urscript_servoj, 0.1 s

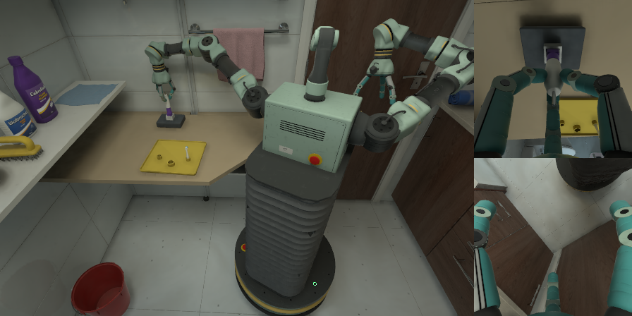R joints 118 34 -86 113 -104 143 161, 334 -170 289, -24 -17 -96, 63 72 -29, 142, tips 0 -82 147, 71 41 147, -71 41 147. L joints 127 54 83 59 -90 -98 62, 115 795 159, 2 -1 -100, 82 -57 2, 19, tips 0 18 146, 15 -8 146, -15 -8 146. Torso joints 263. Base. Camera -754 -175 768, 65 40 -64, 51 -86 -2
servoj([2.0569, 0.5957, -1.4966, 1.9639, -1.8139, 2.4937, 2.8068]) # right
rq_move(0) # right
set_thumb([0.000, -0.082, 0.147]) # right
set_index([0.071, 0.041, 0.147]) # right
set_middle([-0.071, 0.041, 0.147]) # right
servoj([2.2184, 0.9452, 1.4511, 1.0365, -1.5663, -1.7154, 1.0903]) # left
rq_move(221) # left
set_thumb([0.000, 0.018, 0.146]) # left
set_index([0.015, -0.008, 0.146]) # left
set_middle([-0.015, -0.008, 0.146]) # left
set_torso([0.263])
set_base([0.000, 0.000, 0.0000])

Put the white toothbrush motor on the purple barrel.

servoj([2.0552, 0.5953, -1.4958, 1.9647, -1.8143, 2.4927, 2.8087]) # right
servoj([2.2080, 0.9542, 1.4594, 1.0124, -1.5690, -1.7280, 0.5020]) # left
rq_move(247) # left
set_thumb([0.000, 0.004, 0.139]) # left
set_index([-0.003, 0.004, 0.135]) # left
set_middle([0.005, 0.002, 0.134]) # left
